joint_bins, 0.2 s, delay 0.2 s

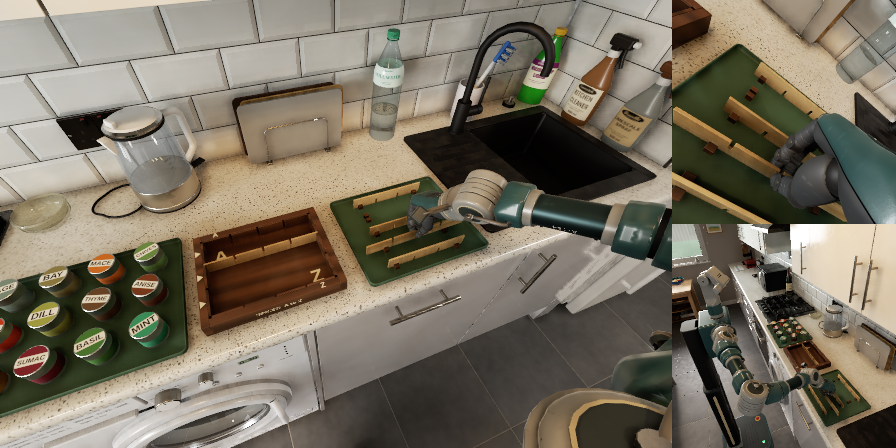R joints 61 82 -83 107 -125 39 -139, 502 -373 947, -1 1 -100, 100 1 -1, 0, tips 15 39 124, 24 53 126, 6 54 125, -10 41 57, -21 40 52. Torso joints 788. Base. Head -20 49. Camera 126 -33 1506, 62 -22 -75, -34 -94 0

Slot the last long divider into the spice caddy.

132 124 133 140 122 144 141 0 128 127 129 128 130 129 128 128 128 127 130 127 128 128 128 128 128 128 128 128 128
